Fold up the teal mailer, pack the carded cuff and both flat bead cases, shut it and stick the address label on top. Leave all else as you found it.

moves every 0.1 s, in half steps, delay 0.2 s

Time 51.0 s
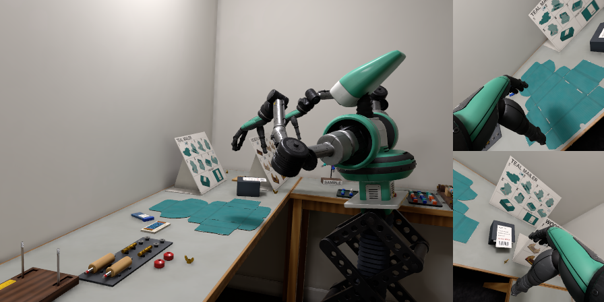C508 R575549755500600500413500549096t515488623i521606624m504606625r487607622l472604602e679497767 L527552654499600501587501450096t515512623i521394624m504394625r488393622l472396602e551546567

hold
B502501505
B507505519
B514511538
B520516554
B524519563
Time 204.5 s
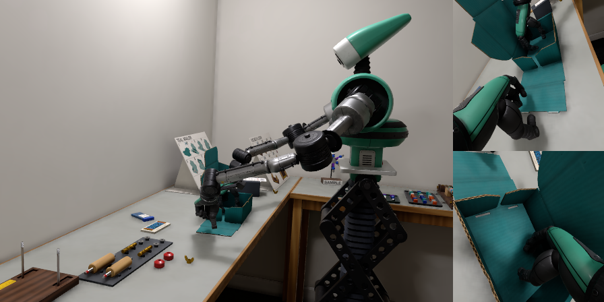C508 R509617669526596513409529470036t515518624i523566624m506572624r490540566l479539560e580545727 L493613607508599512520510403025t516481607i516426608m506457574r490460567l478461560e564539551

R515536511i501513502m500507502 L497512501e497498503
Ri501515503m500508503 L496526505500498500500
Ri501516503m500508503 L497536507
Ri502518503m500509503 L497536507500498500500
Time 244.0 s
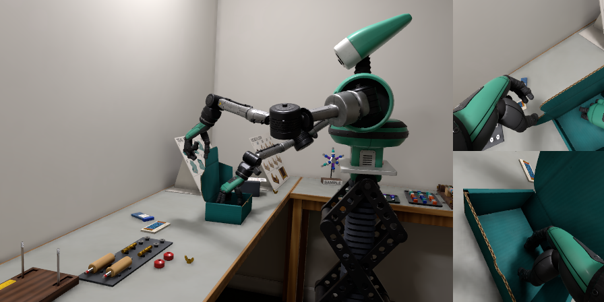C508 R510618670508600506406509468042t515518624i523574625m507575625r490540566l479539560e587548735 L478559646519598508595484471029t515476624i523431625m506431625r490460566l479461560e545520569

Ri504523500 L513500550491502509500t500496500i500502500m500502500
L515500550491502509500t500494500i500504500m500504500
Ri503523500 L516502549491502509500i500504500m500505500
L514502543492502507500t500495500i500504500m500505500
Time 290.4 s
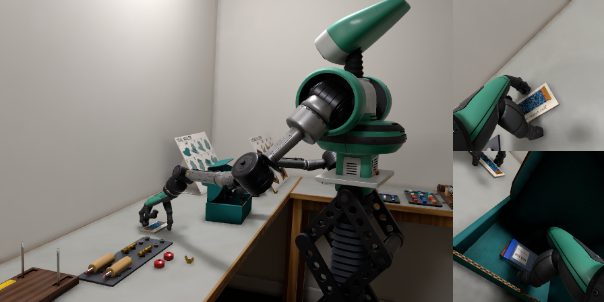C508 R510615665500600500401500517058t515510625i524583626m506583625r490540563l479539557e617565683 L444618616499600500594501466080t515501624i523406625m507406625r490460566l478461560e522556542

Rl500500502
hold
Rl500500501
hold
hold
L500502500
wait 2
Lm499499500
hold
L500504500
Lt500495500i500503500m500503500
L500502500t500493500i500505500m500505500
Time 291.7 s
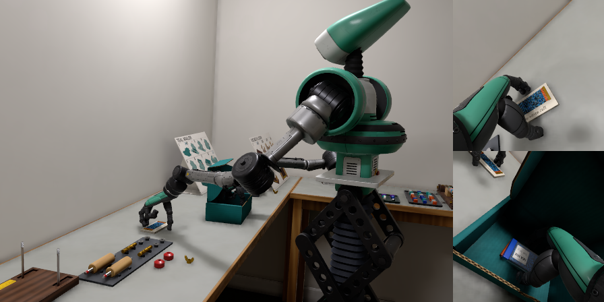C508 R510615665500600500401500517058t515510625i524583626m506583625r490540566l479539559e617565683 L444618616499600500594501466080t515501624i523406625m506406625r490460566l478461560e522556542

Lt500493500i500506500
Lt500493500i500506500m500506500
Lt500493500i500506500m500505500
Lt500493500i500506500m500505500
Lt500494500i500506500m500505500
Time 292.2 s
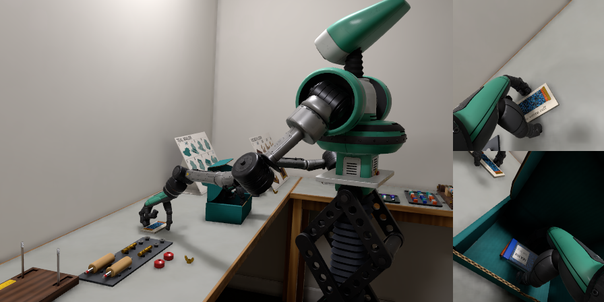C508 R510615665500600500401500517058t515510625i524583626m506583625r490540566l479539559e617565683 L444618616499600500594501466067t515494624i523412625m506411625r490460566l478461560e522556542

Lt500495500i500506500m500505500
Lt500495500i500505500m500505500
Lt500495500i500505500m500505500
Lt500500501i500505500m500501500
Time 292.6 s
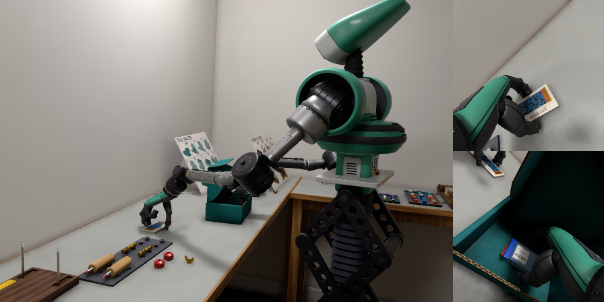C508 R510615665500600500401500517058t515510625i524583626m506583625r490540566l479539559e617565683 L444618616499600500594501466056t515488624i524417625m506417625r490460566l478461560e522556542

Li500505500m500499500
Lt500498500i500501500m500501500
Lt501493500i500502500m500503500r500499499l501500499
Lt501488499i499504500m500506499r500500497l501500497
Lt501487499i499505500
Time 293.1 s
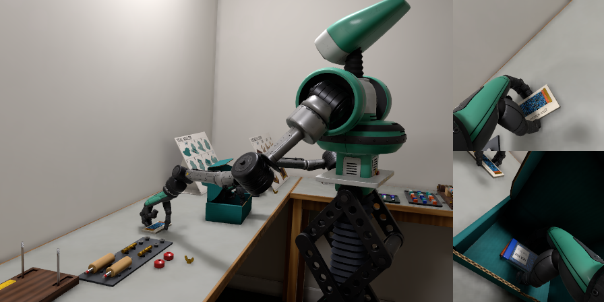C508 R510615665500600500401500517058t515510625i524583626m506583625r490540566l479539559e617565683 L444618616500600500594500466053t515488624i524420625m506419625r490460566l479461559e522556542

L500502500i499506499m500506499r500500497l501500497
Li500507499r500500497
Lr500500497l500500498
Li500506500r500500497l500500498
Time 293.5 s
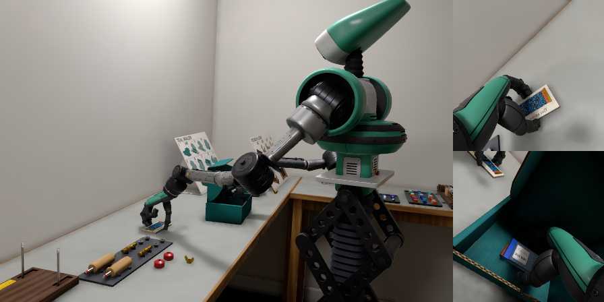C508 R510615665500600500401500517058t515510625i524583626m506583625r490540566l479539559e617565683 L444618616500600500594500466051t515487624i523420625m506420625r491460562l480461556e522556542

hold
Lr500499497l500499498
hold
R500496500499500502500 L500500500
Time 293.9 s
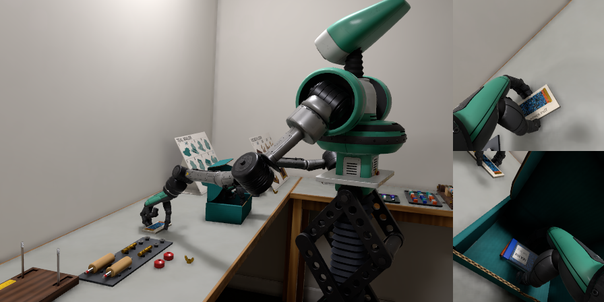C508 R510615665500600500401500517058t515510625i524583626m506583625r490540566l479539559e617565683 L444618616500600500594500466051t515487625i524420625m506420625r491460559l479461553e522556542

R503484499501500512500 L500482500r499499499l500499499
R507468499504500521500 L502462501
R515448496505500533500 L509442500
R522432495507500538500 L525436498t501487498r500499499l500499499
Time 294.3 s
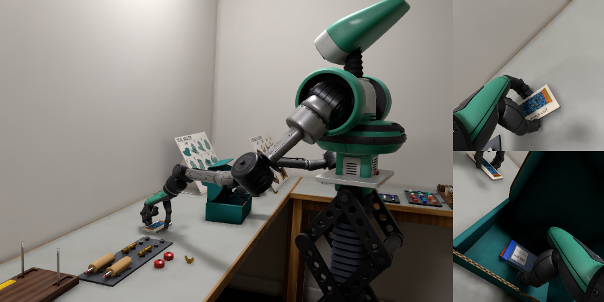C508 R510612665492600501402492517058t515510625i524583626m506583625r490540566l479539559e620565684 L444615616500600500594500466051t515487625i524420626m506420625r490459557l479459552e522555541

R536424492506500531500e565492516 L558440497502498501500
R548422491503500517500t500503500i500498500m500497500 L592450495501498503500
R558428502496502500500t500508500i500492500m500491500 L616452495
R566438519489504486500t500512500i500488500m500488500 L629450496501500503500
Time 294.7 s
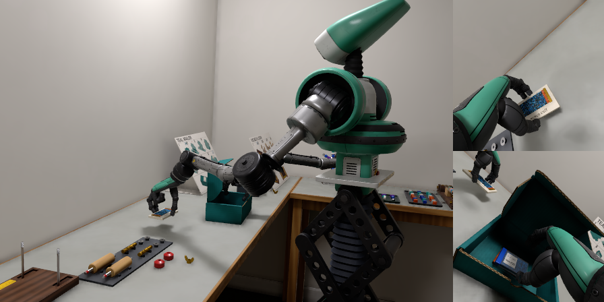C508 R516597664472596505406472516057t515511625i524583626m506583625r490540566l479539559e633564687 L455603615498600501594502467051t515486624i524420626m506420625r490458556l478458551e524555532

R568452550480506482500t500511500i500488500m500488500 L634450499501500503500e530502452
R563462579471508482500t500509500i500494500m500495500 L636454504500498504500e528504467
R542474602467512485500t500503500i500495500m500496500 L636462519502498505500
R519486614466514487500i500498500m500499500 L636474539502498505500
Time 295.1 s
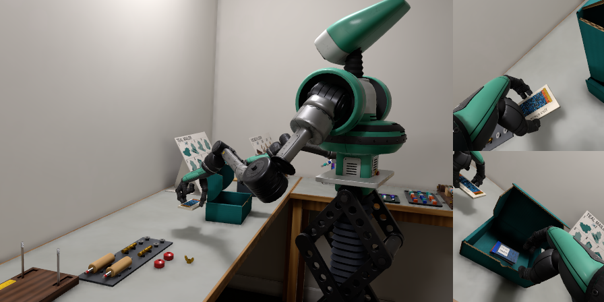C508 R530586672481598493404483523031t515524625i524570626m506569626r490540566l479539559e643554697 L481592614494600502594506467051t515486624i524420626m506420625r490458556l478458551e530556523

R495494618468516488500t500504499i499496499m500496499r500500499 L630486556501498507500
R477496615468518488500t500502500i500499500m500499500r500499500 L625494569502498510500
R449500594469518491500r500500501 L621500578502498510500e534546585
R429502565473516492500i500501500 L613502585504498511500e533540598
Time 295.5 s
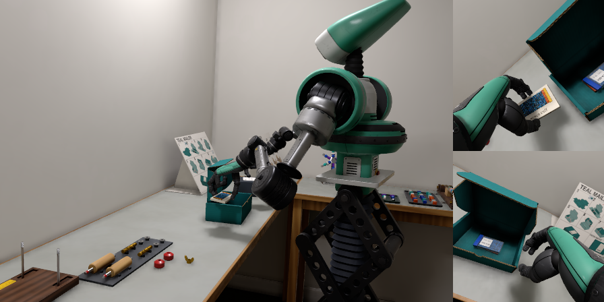C508 R531584695488595473407498535024t515527624i524566625m506566625r490540566l479539559e644545704 L508589624488599503594512470051t515486624i524420626m506420625r490458556l478458551e538564530

R434502536481510494500 L582502605504496511500e527530615
R451502517488508497500 L547504620504496511500e524518627
R474500508r500500499 L512502621503498508500e515500618
R490500502498502499500 L490504610501500507500e506490599
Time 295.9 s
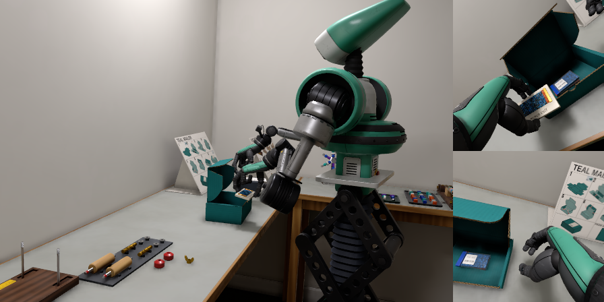C508 R518584704489591459410508543025t515526625i524567625m506567625r490540567l479539560e630549703 L525589645481598505594520473051t515486624i524420626m506420625r490458556l478458551e544571553

L481502581502500505500
L484502554503498503500
L490502526
R501500498
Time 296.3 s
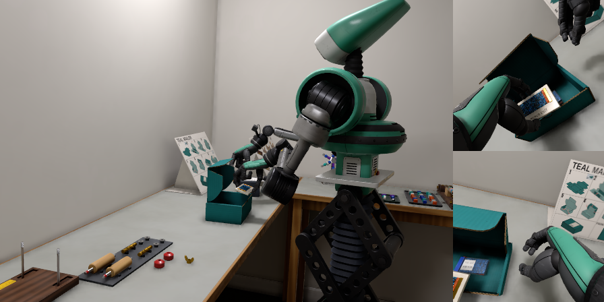C508 R517585705489590458410509543025t515526625i524567625m506567625r490540566l479539559e628549703 L523590663477597506594524474051t515486624i524420626m506420625r490458556l478458551e545568570

L498500499
hold
hold
hold
L498500499
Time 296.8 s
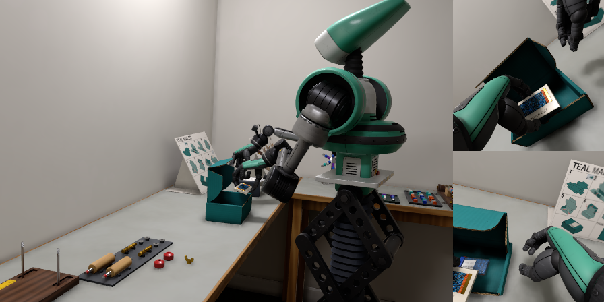C508 R517585704489590458410509543025t515526625i524567625m506567625r490540566l479539559e628549703 L522590664477597506594524474051t515486624i524420626m506420625r490458556l478458551e545568571

hold
L499500497
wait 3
R496500485 L488510501502500505500
R493502471 L474524504503500508500
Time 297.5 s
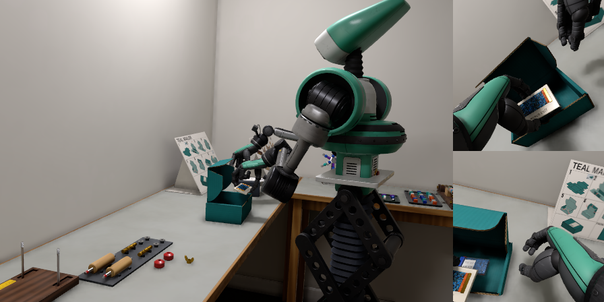C508 R517585704489590458410509543025t515526625i524567625m506567625r490540566l479539559e628549703 L522590664477597506594524474051t515486624i524420626m506420625r490458556l478458551e545568570

R490502463 L461540504501500507500
R488502462500498500500 L456550506501500503500
R490502465 L460554506499500488500
R493502471 L469554506494498475500
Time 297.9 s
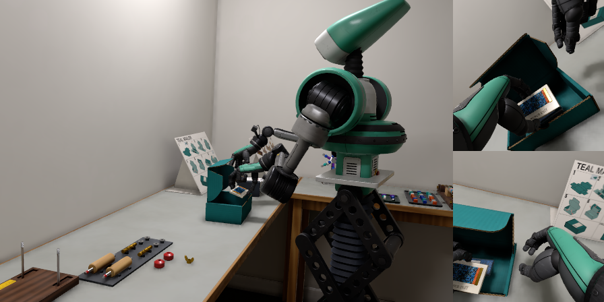C508 R516585699489590458410509543025t515526625i524567625m506567625r490540566l479539559e627551702 L516596665473596507592528475051t515486624i524420626m506420625r490458556l478458551e544568569

R495500476 L479544504493498471500
R495500478 L488536503493500473500
R496500485 L491530500495500476500e492492512
R500500496 L494526499496500480500
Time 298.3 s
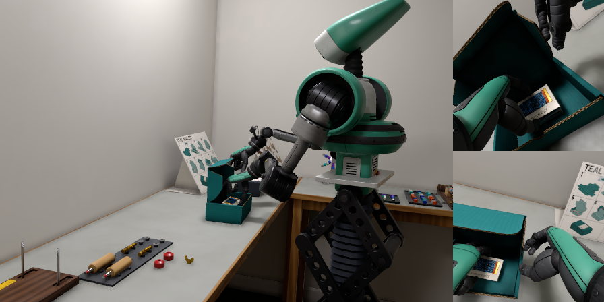C508 R514585693489590458410509542025t515526625i523567625m506567625r490540566l479539559e626552701 L511606666488599503596512474051t515486624i524420626m506420625r490458556l478458551e544567572

R503502508 L496514500497500488500
R508506517 Lt500491499i499505499m500504499r500499500
R510508522 Lt500497500i500502500m500501500
R513510521 Lt500501500i500499500m500499500r500501500
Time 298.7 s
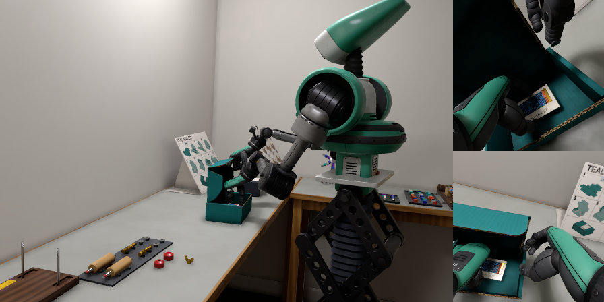C508 R514586693489590458410509542025t515526625i523567625m506567625r490540566l479539559e626552701 L511611666501600500596499474051t515486624i524420626m506420625r490458556l478458551e543566573

R516520514 Lt500501500i500498500m500499500r500501500
R518530504 Lt500501500i500498500m500498500
R519532497 Lt500502500i500498500m500498500
R514526498 Lt500506500i500495500m500495500r500500501l500501501
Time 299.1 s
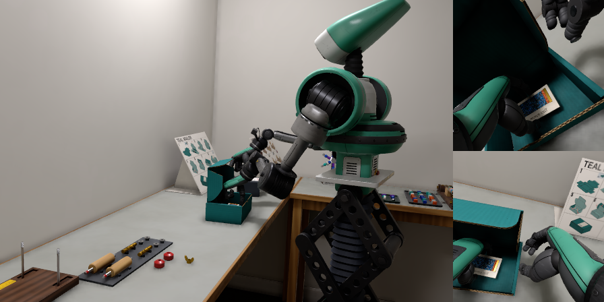C508 R517589696489590458410509542025t515526625i523567625m506567625r490540566l479539559e630552701 L511611666500600500596500474055t515488624i524418625m506418625r490458556l478458551e543566573

R510516498 Lt500506500i500494500m500494500r500502503
Lr500501506l501502505
Lr500501504l501501504
R500500500 Lr500500503
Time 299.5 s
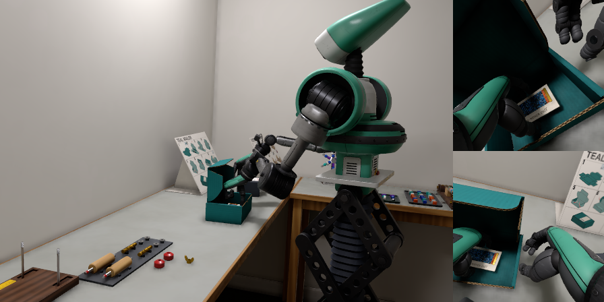C508 R519594696489590458410509542025t515526625i523567625m506567625r490540566l479539559e632553700 L511611666500600500597500474066t515494624i524413626m506413625r490460558l478459552e543566573

Lr500500502l501501503
Lr500500502e467486496
L498498499r500500502l500501502e436466496
L495500496r500500502l500500502e422452498
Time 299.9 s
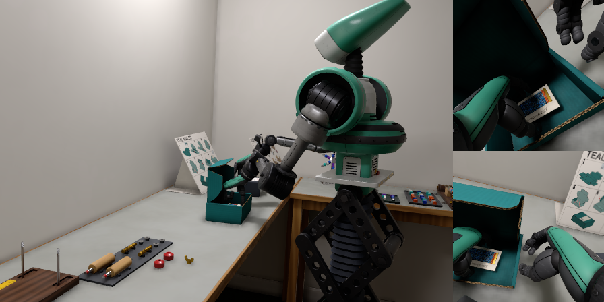C508 R519594696489590458410509542025t515526625i523567625m506567625r490540566l479539559e632553700 L511611666500600500597500474068t515495624i524412626m506412625r490460563l479461557e541565573

Lr500500502e427446502
L497500497e432442509
L496498498501498498500e439438514
Le444432519
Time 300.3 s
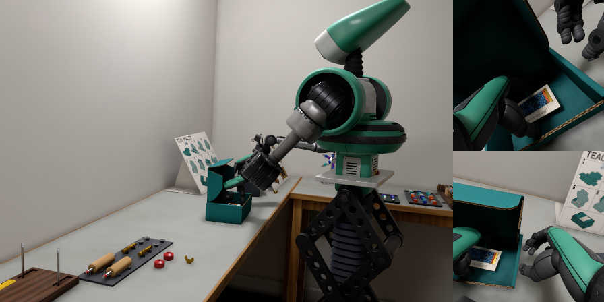C508 R519594696489590458410509542025t515526625i523567625m506567625r490540566l479539559e632553700 L511611666500600500596500473068t515495624i524412626m506412625r490460565l479461559e526555573

Le450428524
L496498498e459426528
Le466424531
L498496499e473422536
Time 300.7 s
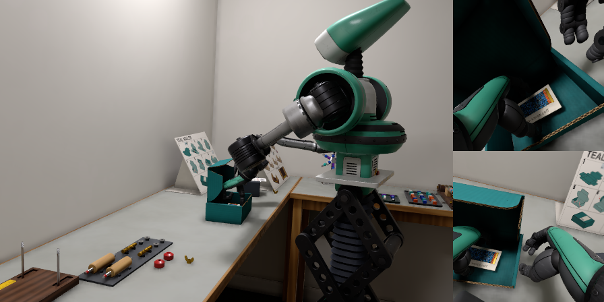C508 R519594696489590458410509542025t515526625i523567625m506567625r490540566l479539559e632553700 L511611666500600501596500474068t515495624i524412626m506411625r490460566l479461559e515541578

Le482422540
L497496501498498499500e491420544
L497496501e501420547
Le504440535
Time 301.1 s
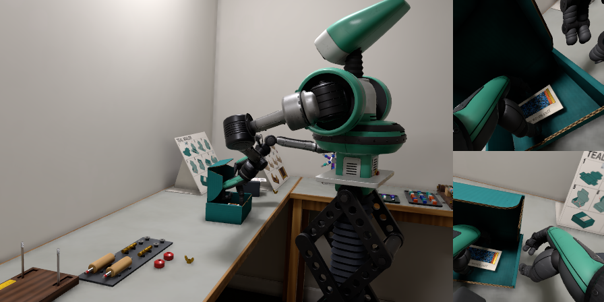C508 R519594696489590458410509542025t515526625i523567625m506567625r490540566l479539559e632553700 L511611666500600500596500473068t515495624i524412626m506411625r490460566l479461559e511524585

L500496500
hold
hold
hold
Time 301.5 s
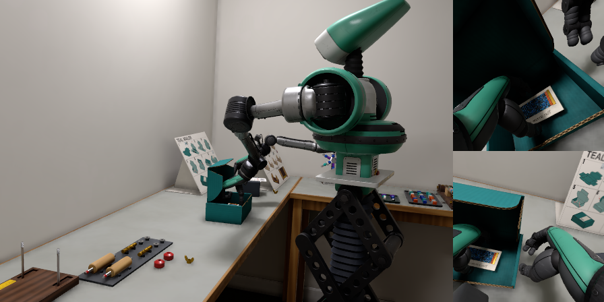C508 R520594696489590458410509542025t515526625i523567625m506567625r490540566l479539559e632553700 L511611666500600500597500474068t515495624i524412626m506411625r490460566l479461559e512517590

R498506490 L503484499504500511500e499500497
R497512483 L509468500506500525500t500497500i500502500m500503500e500508496
R498510486 L519450497510502537500t500491500i500508500m500508500e500510496
R501504494 L529438493511502540500t500488500i500512500m500512500e503518499
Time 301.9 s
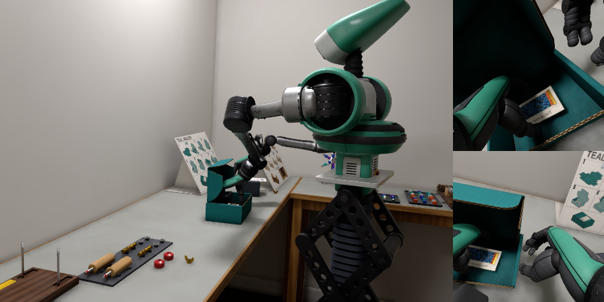C508 R519595695489590458410509542025t515526625i523567625m506567625r490540566l479539559e631553699 L511608666495600501596505474068t515495624i524412626m506412625r490460566l479461559e512517589

L545428492507500527500t500499500i499500500m500501500e500510496
L560424489t501495500i500502500m500502500r500500499l500499499
L564416485499500497500t500499500i500503500m500503500r499500500l500499500
L558406482497500492500t500496500
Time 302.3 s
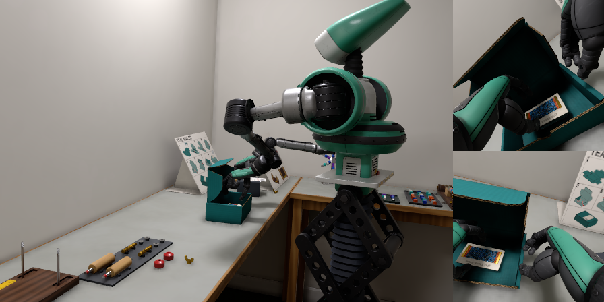C508 R519596693489590458410509542025t515526625i523567625m506567625r490540566l479539559e632554699 L517595665474596507593527475053t515487624i523418626m506419625r490460566l479461559e512518589

L538396484498498490500t500499500i500501500m500501500r500500501l500500501e487444494
L513390490497498488500t500494499i500502499m500502499r500500499l500500499e484432486
L471392507494498480500t500499500i500502500m500502500r500500501l500501500e476438465
L427404522492496470500t500498500i500502500r500499500e474454451
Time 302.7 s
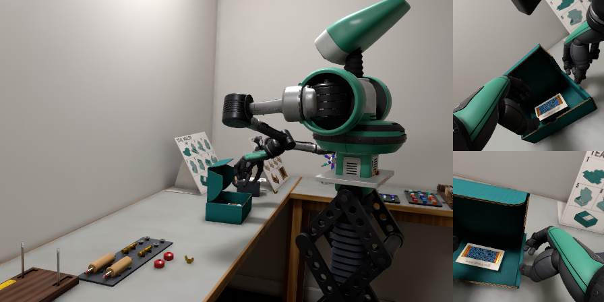C508 R519596693489590458410509542025t515526625i523567625m506567625r490540566l479539559e632554699 L527576661478597507594523475045t515483624i524423626m506423625r490460566l479461559e509508587

L389436532491496461500t500495500i500504500m500503500r500500499l500500499
L373466535491496457500t500500501i500501500m501500500r501500500l501500500
L377492530491496457500t500502500m500499500r500500501
L392504526493496462500r500500501l500500501
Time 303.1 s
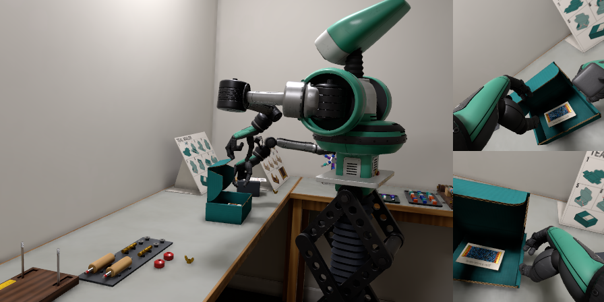C508 R519596693489590458410509542025t515526625i523567625m506567625r490540566l479539559e632554699 L512560665500600500597500476037t515479624i524426625m506426625r490460565l478461559e504503579

L421510520495496472500i500499500
L449508512497498483500
L475506506499500493500
hold
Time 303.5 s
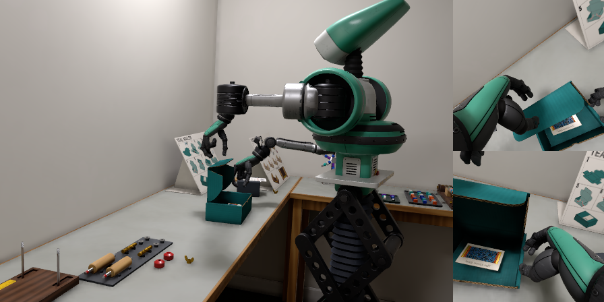C508 R519596693489590458410509542025t515526625i523567625m506567625r490540566l479539559e632554699 L493560670526596495594474480042t515482624i524425625m506425625r490460566l478461560e506506581

L500500500500498500500
hold
L500500500500500500500
hold
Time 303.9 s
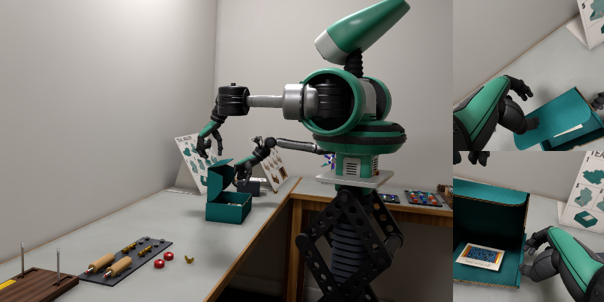C508 R519596693489590458410509542025t515526625i523567625m506567625r490540566l479539559e632554699 L491560671528596494594471480042t515482624i524425625m506425625r490460566l478461560e506506582

hold
R500508500 L507512499
R500518500 L514524498500502500500
R501524498500502500500 L517532497
R503524499 L515530496
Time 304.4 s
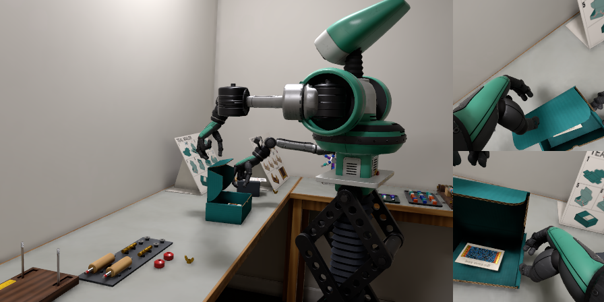C508 R519597693489590458410509542025t515526625i523567625m506567625r490540566l479539559e631554699 L492563671528596494594472479042t515482624i524425625m506425625r490460566l478461560e506507582

R503524499 L510518498
R503520499
R500512500
hold
